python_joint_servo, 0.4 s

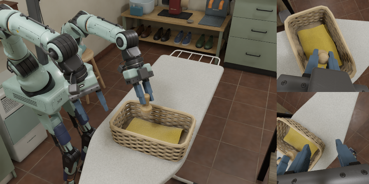R joints 19 17 9 74 -15 64 -145, 481 -360 1095, 31 6 -95, -68 -68 -26, 61. L joints -52 69 -55 41 37 57 -13, 581 -180 1049, 46 -27 -85, -51 -86 0, 23. Torso joints 338. Camera 900 -891 1632, -36 73 -58, 90 43 -2
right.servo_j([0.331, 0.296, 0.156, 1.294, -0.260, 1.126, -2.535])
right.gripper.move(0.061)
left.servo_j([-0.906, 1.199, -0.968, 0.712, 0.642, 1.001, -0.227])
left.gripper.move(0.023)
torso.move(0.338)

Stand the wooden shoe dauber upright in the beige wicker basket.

left.servo_j([-0.887, 1.221, -0.960, 0.656, 0.643, 1.021, -0.214])
left.gripper.move(0.009)
